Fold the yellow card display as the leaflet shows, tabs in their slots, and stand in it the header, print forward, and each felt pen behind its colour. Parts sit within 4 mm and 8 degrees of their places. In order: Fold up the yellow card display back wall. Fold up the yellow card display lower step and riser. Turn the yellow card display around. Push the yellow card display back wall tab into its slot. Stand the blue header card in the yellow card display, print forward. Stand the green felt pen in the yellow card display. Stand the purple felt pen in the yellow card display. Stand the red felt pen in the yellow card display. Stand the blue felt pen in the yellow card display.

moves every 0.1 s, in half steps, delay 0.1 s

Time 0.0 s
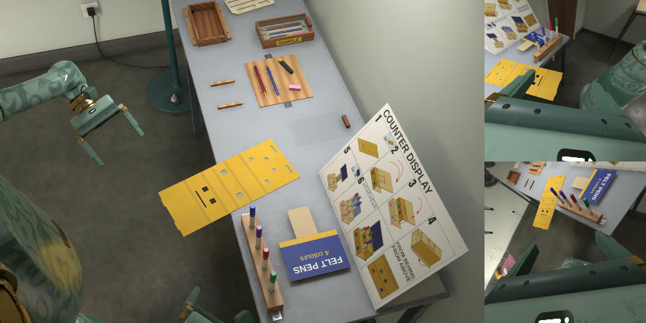C556 R489755336510568573583535457110e443700239 L426762435561549438424517438110e354705415

hold
B501502498
B503509494
B507518488
B511527481
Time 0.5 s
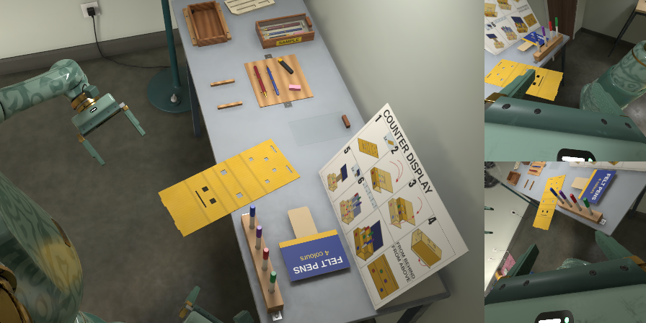C556 R488755337511568573582535455110e440700242 L427762437560550437423517439110e354705420

B515535475
B518543470
B520549466
B523555462
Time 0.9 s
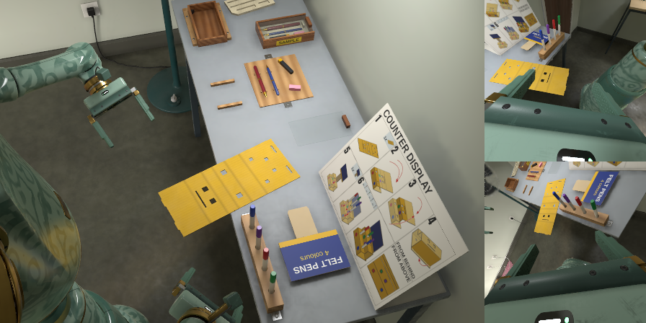C556 R484755348517568572578535449110e429700257 L432762453555549432418517446110e358705441

B525559459
B526562457
B527563456
B527562456
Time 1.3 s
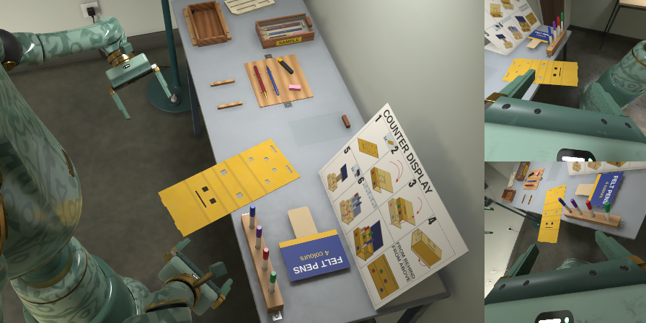C556 R480755364526568569571534439110e414700280 L441762475546549426412517456110e366705472

B526561457
B525558459
B523554462
B520549466
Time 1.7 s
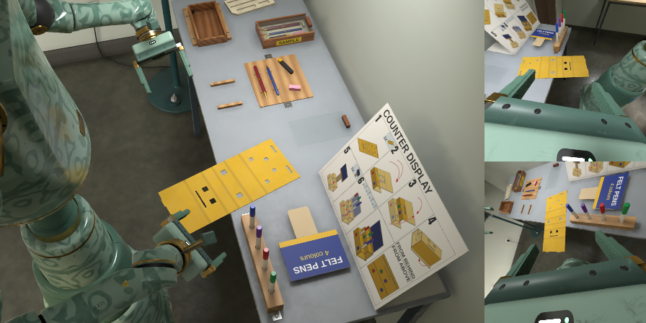C556 R478755380534568565564534431110e402700304 L453762494536549421407517468110e378705500

B517543470
B514535475
B511527481
B507518488
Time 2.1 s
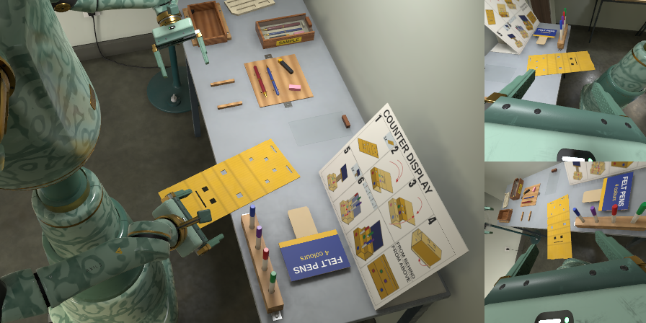C556 R478755390539568562558534426110e396700320 L461762506530549418405517475110e387705517

B503509494
hold
hold
hold
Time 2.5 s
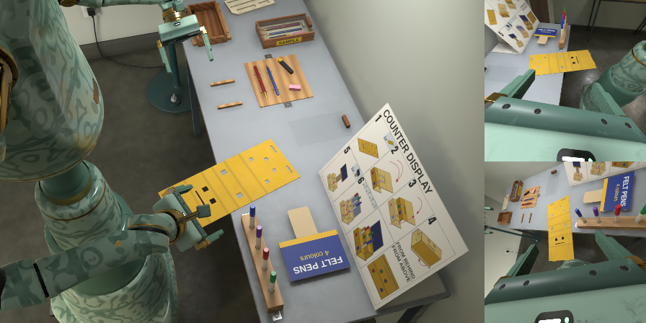C556 R478755391539568562557535426110e395700322 L462762507529549418404517476110e389705519

hold
hold
hold
hold
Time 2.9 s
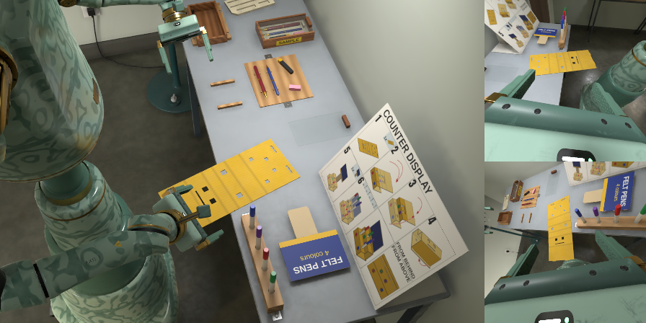C556 R478755391539568562557535426110e395700322 L462762507529549418404517476110e389705519

R486506508518500506460 L513492458501500502460
R475510519537500511460 L529486419502500506460
R477504516544504507460 L535484398501500508460
R489492509548512501475 L534482399501500508500
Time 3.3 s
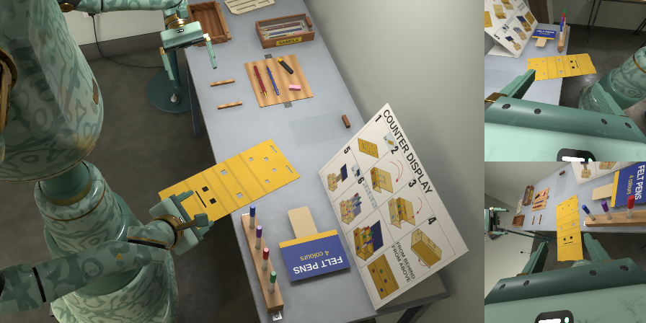C556 R474756394537556574555552434069e394699322 L467760493527551419404513476110e388708515

R506480498554526495500e447524559 L534482399500500506500e509516455
R522468486559542490500 L533484404500500506500e514516451
R536464467556556489500 L533484404500500506470e519512453
R546468450552566495500 L534482401502500506500e523508456
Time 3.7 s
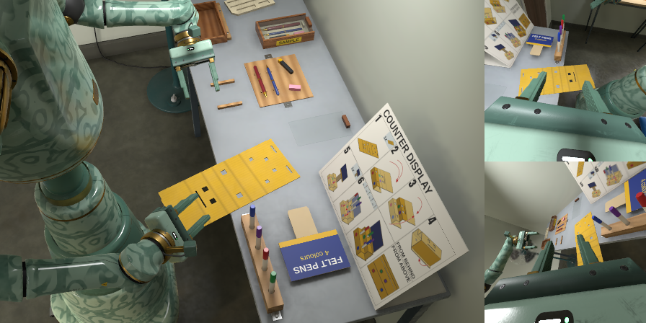C556 R478751391560522577541574446045e382705337 L474757472525553419403508476066e391711505

R552476443549570508500 L536482400502498506500e526506454
R554486447550568520500 L534484401500498506500e530504453
R551490461552562530500 L533484402501500508500e536502450
R546494476554554536500 L533482402503500507500
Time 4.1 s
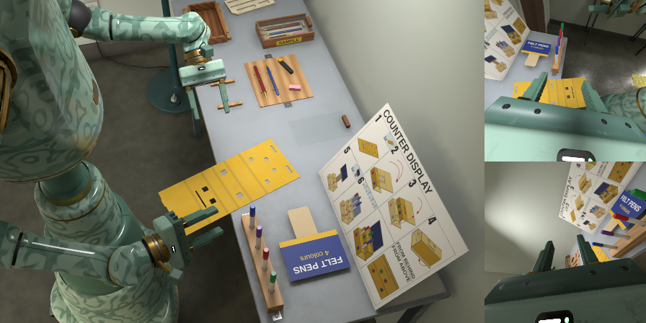C556 R489747380588510546507593464045e377708357 L482753451522555420403504476066e398711495

R541496489552544537500 L534482401502500506500
R536498498550536536500 L532484406500500506500
R529500503548532536500 L518490440
R525502507550530536500 L506496478
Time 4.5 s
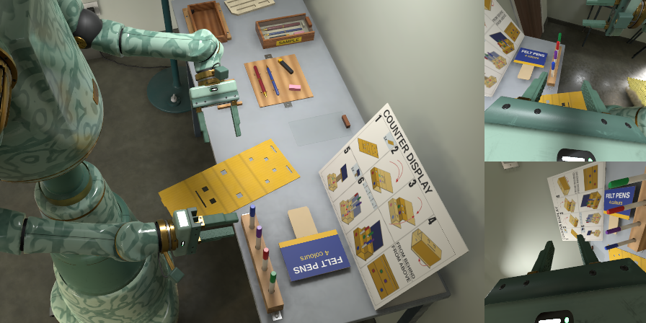C556 R497747379594523525476597502045e379708353 L488750433520557420403500476066e406710486

R517506510550530537500e549494414
R511514515553532543500e551496440
R503526516553532549500e545500468
R497534519553534554500e539506490
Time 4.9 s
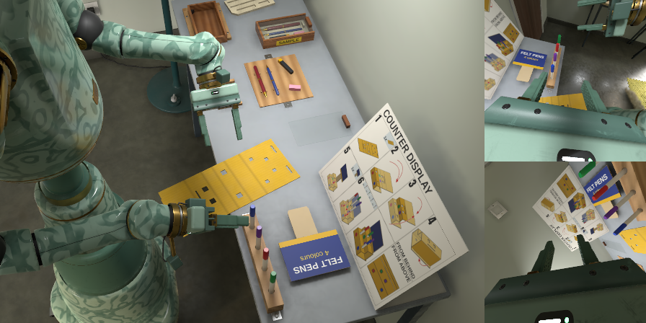C556 R500750382589543516454577545045e389708341 L488750433520557420403500476066e406710486

R486544519551534559500e535510507
R476552521548534562500e531512517
R464562522543532567500
R453566522540528570500
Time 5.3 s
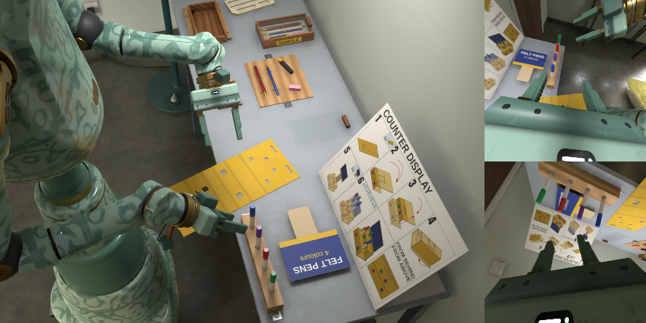C556 R495761386566573517445532577045e395710344 L488750433520557420403500476066e406710486

R444566521538524575500
R436562523537518578500 L500498500
R430552525539512577500
R429536528541506576500
